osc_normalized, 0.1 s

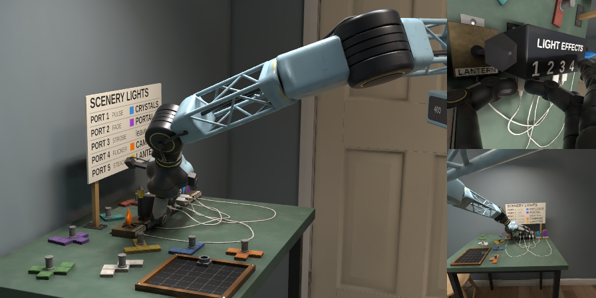R 809 -121 35, -1 -60 -80, -39 -73 56, 8, tips 0 -18 157, 30 93 177, 0 14 159, -30 93 177. Camera 852 1382 465, -11 -98 -18, -99 11 1

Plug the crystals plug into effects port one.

[0.001, 0.002, 0.001, 0.000, 0.000, 0.000, 0.88, 0.000, -0.006, 0.002, 0.000, 0.000, 0.000, 0.000, 0.000, 0.000, 0.000, 0.000, 0.000]
